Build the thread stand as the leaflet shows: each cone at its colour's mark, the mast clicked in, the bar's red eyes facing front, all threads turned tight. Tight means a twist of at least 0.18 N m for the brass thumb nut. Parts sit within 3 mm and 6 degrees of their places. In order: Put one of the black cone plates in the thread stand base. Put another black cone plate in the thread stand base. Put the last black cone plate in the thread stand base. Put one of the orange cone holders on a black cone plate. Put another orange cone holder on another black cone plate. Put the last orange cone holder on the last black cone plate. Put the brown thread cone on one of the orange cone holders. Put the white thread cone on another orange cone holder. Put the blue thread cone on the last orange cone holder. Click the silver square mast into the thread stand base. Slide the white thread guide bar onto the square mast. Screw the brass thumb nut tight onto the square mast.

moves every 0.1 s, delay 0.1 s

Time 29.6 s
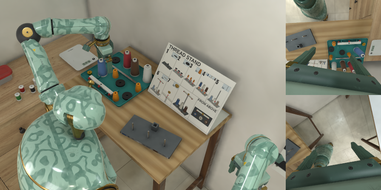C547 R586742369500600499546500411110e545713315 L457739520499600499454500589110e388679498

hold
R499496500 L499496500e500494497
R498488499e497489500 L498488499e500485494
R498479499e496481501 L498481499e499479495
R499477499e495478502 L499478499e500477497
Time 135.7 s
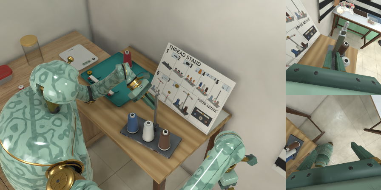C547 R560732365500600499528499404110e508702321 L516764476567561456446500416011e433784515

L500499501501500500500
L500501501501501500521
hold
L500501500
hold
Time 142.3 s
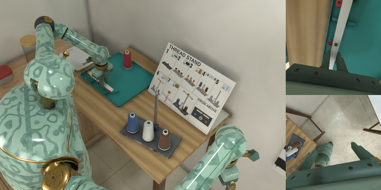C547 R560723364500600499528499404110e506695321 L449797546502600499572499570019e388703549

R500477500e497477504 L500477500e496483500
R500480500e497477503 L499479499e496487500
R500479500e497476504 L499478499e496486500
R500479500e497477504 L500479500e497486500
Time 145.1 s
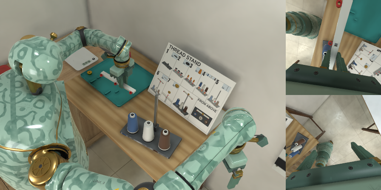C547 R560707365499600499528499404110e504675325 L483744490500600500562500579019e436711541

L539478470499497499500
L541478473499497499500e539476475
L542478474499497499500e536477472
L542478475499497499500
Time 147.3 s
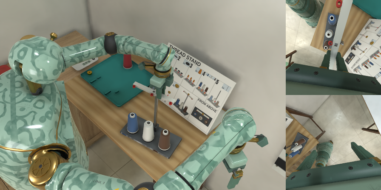C547 R560707365499600499528499404110e504675325 L520735466500600499554501584019e468701512

L506502510500501499500
L506503512500501498500
L505503510
L503505506
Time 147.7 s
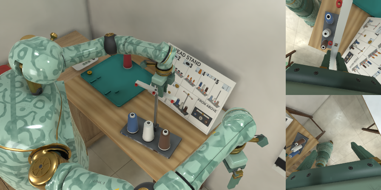C547 R560707365499600499528499404110e504675325 L523736471502600499555500584019e467703513

L501507502
L500507500
L499506500
L499503500
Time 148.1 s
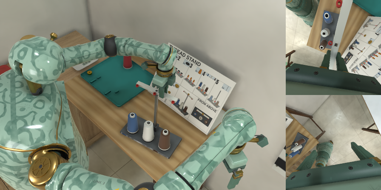C547 R560707365499600499528500404110e504675325 L523739471502600499555500584019e467705513

hold
L499500500
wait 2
L499502500
L499505500
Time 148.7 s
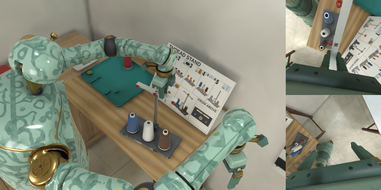C547 R560707365499600499528500404110e504675325 L523740471502600499555500584019e467706513

L499506500
L499507500
L499509500
L499510500
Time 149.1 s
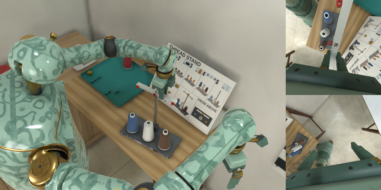C547 R560707364499600499528500404110e504675325 L523741471502600500555499584019e467707513

hold
hold
hold
L499502500499500500515
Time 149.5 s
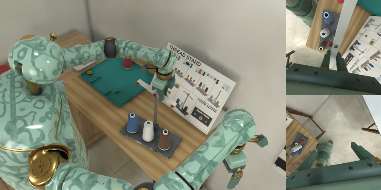C547 R560707364499600499528500404110e504675325 L523742471502600500555499584019e467707513

L499500500
hold
hold
hold
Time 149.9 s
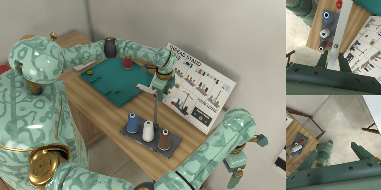C547 R560707365499600499528499404110e504675325 L523743471501600499555500584034e467708513

hold
hold
hold
hold
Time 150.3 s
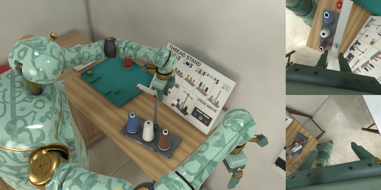C547 R560707365499600499528499404110e504675325 L523743471501600499555500584034e467708514

hold
hold
hold
hold
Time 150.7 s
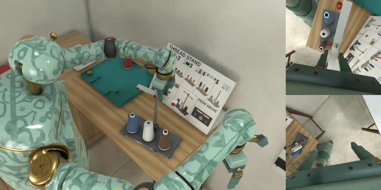C547 R560707365499600499528499404110e504675325 L523743471501600499555500584034e467708514

hold
hold
L499489500
L499478501
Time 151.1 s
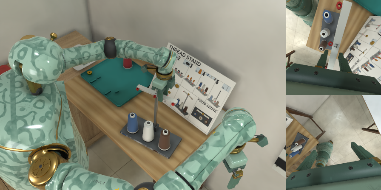C547 R561707365499600499528499404110e504675325 L523741471501600499555500584034e467706514

L498467504e500479502
L495462509
L487476523
L479496537500501500500
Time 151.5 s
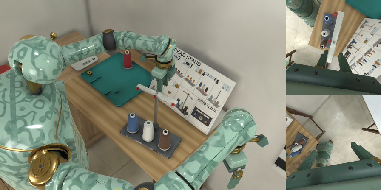C547 R561707364499600499528500404110e504675325 L520728476502600499555500584034e465697518

L476512543500502500500
L476521543500502501500e470521531
L476524542e468524528
L476524542500501501500e466522526
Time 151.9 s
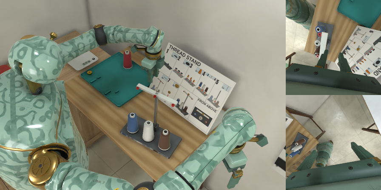C547 R560707365499600499528500404110e504675325 L510735494502600499557500582034e451704532

L475524543500502500500e464520524
L474524543500502501500e463519521
L474523542e463518517
L473523540500501500500
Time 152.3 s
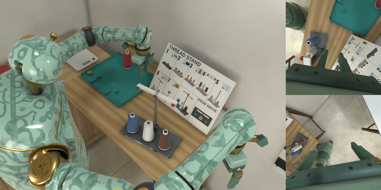C547 R560707365499600499528500404110e504675325 L499746513501600498558501581034e435713541

L472523539501502500500
L470524538501502501505
L469523537
L469523536500501500500
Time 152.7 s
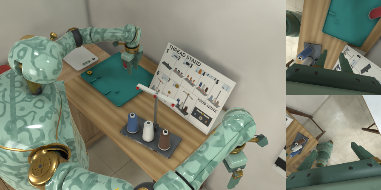C547 R560707365499600499528500404110e504675325 L486756530501600499560500580039e417717546

L467523535500502500500
L465523534e458495505
L464523533500501500500e460491503
L464523532500502500500e463482503
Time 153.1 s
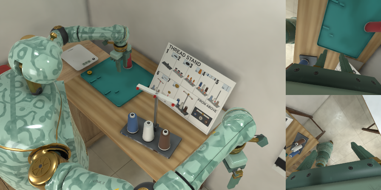C547 R560707365499600499528500404110e504675325 L474765543501600498562501579039e403716548

L462522532
L461521530501501500500
L461521529501502500500
L460522527
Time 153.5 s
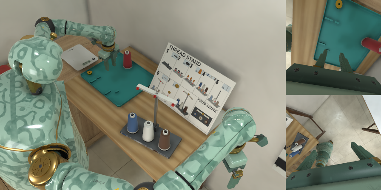C547 R560707365499600499528500404110e504675325 L455777558501600498564501577039e386701549

L460522527500501500500
L460521527500502500500
L460521528
L460522527500501500500
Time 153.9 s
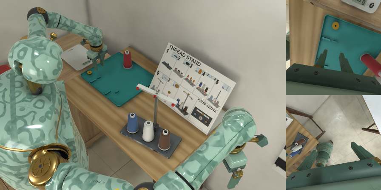C547 R560707365499600499528500404110e504675325 L437787570501600498566501575039e382690548

L464521524500502500500
L469519520
L481517512
L492515504
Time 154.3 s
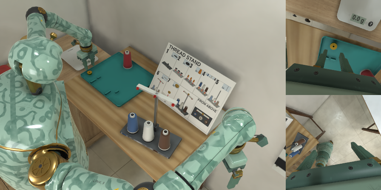C547 R560707365499600499528500404110e504675325 L425795578501600498567501574039e382690548

L497509501
hold
hold
hold
hold
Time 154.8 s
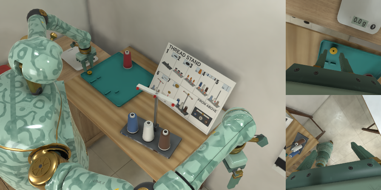C547 R560707365499600499528499404110e504675325 L424798579501600498567501574039e382693548

hold
L501499499
hold
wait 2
L500507500501500501500
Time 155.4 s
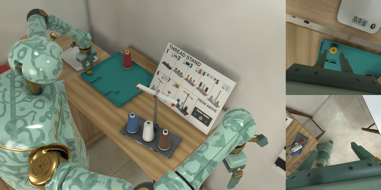C547 R560707365499600499528499404110e504675325 L424798579501600498567501574039e382693548

L501514499502500501500
L500516499
L499514500
L499512500
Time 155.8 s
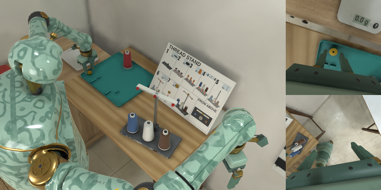C547 R560707365499600499528499404110e504675325 L425804579500600499567500574039e383699548

L500508500
L500504499
hold
hold
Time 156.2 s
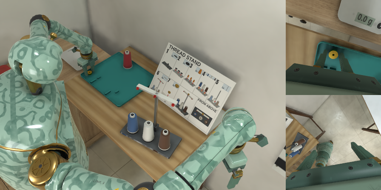C547 R560707365499600499528499404110e504675325 L425807578500600499567500574039e383701548

L499499500500500500461
hold
hold
L500500500
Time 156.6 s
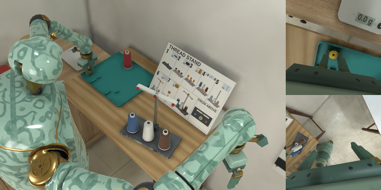C547 R560707365499600499528499404110e504675325 L424807578500600499567500574026e383701548

hold
hold
L502491499500499500500
L506481496500498500500
L517476488500494500500
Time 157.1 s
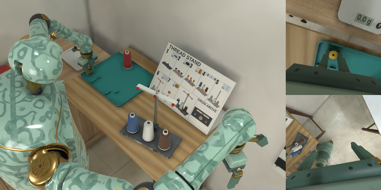C547 R560707365499600499528499404110e504675325 L426803578500600500566500575026e383698548

L529474480500489500500
L536474476500486500500
L538475474500485499500
L539475473499485499500
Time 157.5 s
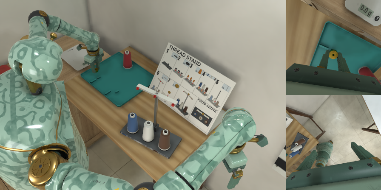C547 R560707365499600499528499404110e504675325 L440792568500600500550500587026e383696548

L539475473499485500500
L539475472499485500500
L539475472499485499500
L538475472500485499500
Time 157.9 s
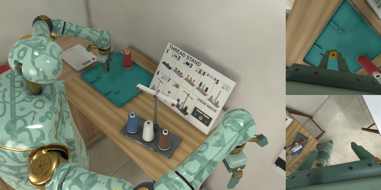C547 R560707365499600499528499404110e504675325 L457781556501600499530500596026e387706549

L537475470500485500500
L536475468499485500500
L535475468499485500500
L533474467500485500500
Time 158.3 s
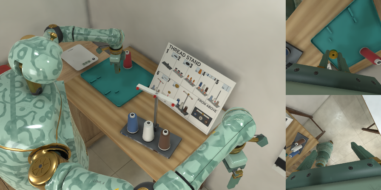C547 R560707365499600499528499404110e504675325 L473769543501600499507501600026e400717548

L532474465500485500500
L531474464499484500500
L529474463499484500500
L527474463500485500500
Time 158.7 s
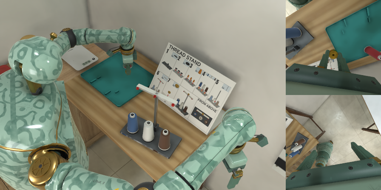C547 R560707365499600499528499404110e504675325 L487758528501600499484501599026e418718546

L526474461500485500500
L525474460499485500500
L524474460499485499500
L523474458499485499500
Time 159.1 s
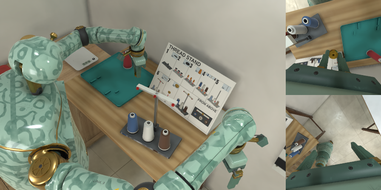C547 R560707365499600499528499404110e504675325 L498747511501600499462501593026e435711541

L522474457499485499500
L521474458499485500500
L521473458499485500500e534478477
L521474458500485499500e531478475
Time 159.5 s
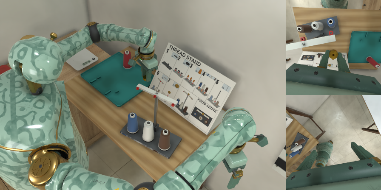C547 R560707365499600499528499404110e504675325 L508736492501600499442502582026e450701533

L520477459500486499500e529478473
L518489464499488499500
L514504471499490499500
L508514484500494499500
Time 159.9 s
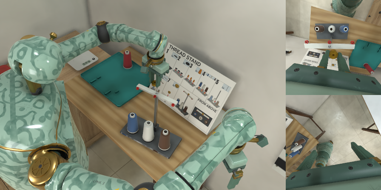C547 R560707364499600499528499404110e504675325 L516731476501600499428502569026e461695522

L502515496
L499510500
hold
hold
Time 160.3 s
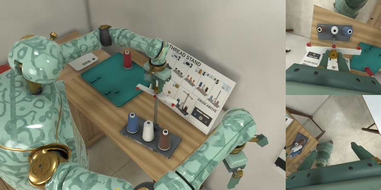C547 R560707365499600499528499404110e504675325 L516735475502600499427502568026e462697521

hold
hold
L499500501
L498500501
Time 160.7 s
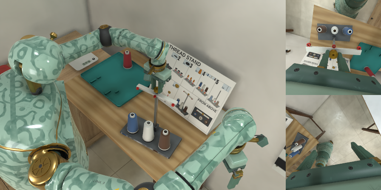C547 R560707365499600499528499404110e504675325 L516735475502600499427502568026e462697522

hold
hold
hold
L500501501500500501500
L501503501501500502500
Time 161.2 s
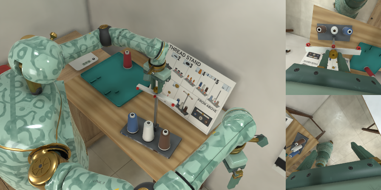C547 R560707365499600499528499404110e504675325 L516736475502600499427502568026e462698522

L501505500
L500505500
L499505500
L499504500
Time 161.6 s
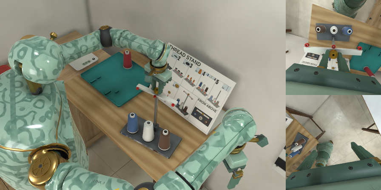C547 R561707365499600499528500404110e504675325 L517738476500600500427500568026e462699521

L499503500500500500500
hold
hold
L499501500500523500504e501511498
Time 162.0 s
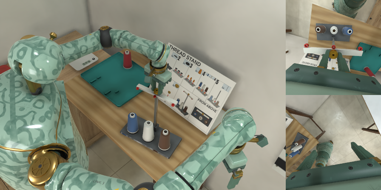C547 R560707365499600499528500404110e504675325 L517738475500600500427500568026e462699521

L499500500500545500500
L499500500500553501500e503518494
L499500500500554500500e502512496
L499500500500554500500
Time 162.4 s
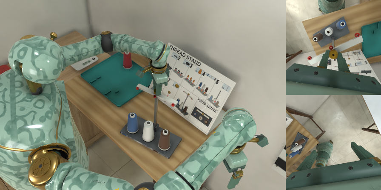C547 R561707365499600499528500404110e504675325 L517738475500600499493501600026e463705519

L499500500500553500500e500501500
L499500500500554500500e500496501
L499500500500553500500e500499500
L499500500500553500500e500501500
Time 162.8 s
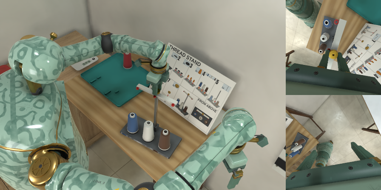C547 R560707365499600499528500404110e504675325 L517738475500600499567500574026e463705519

L499500500500554500500e500501500
L499500501500554500500e500500500
L499500500500554500500e500499500
L499500500500553500500e500500500
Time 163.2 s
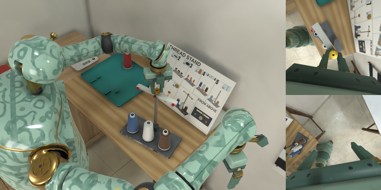C547 R560707365499600499528500404110e504675325 L517738475500600499600500501026e463705519

L499500501500553500500e500500500
L499500501500554500500e500502500
L499500500500554500500e500501500
L499500500500553500500e500499500
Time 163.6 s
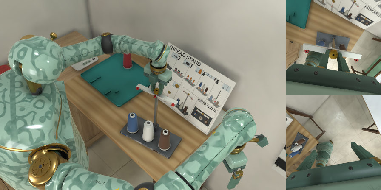C547 R560707364499600499528500404110e504675325 L517738475500600499569500428026e463706519

L499500500500553500500e500500500
L499500500500554500500e500501500
L499500500500554500500e500499500
L499500500500554500500e500500500
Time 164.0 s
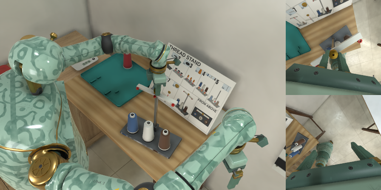C547 R561707365499600499528500404110e504675325 L517738475500600500494500400026e463706519

L499500500500554500500e500500500
L499500500500554500500e500501500
L499500500500554500500e500503499
L499500500500554500500
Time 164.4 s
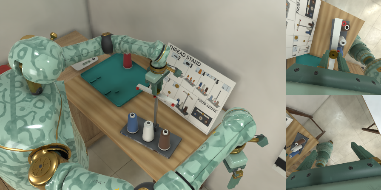C547 R561707365499600499528499404110e504675325 L517738476500600500423500436026e463706519

L499500500500550500500
L499500500500531500500
L499500500500511500500
hold
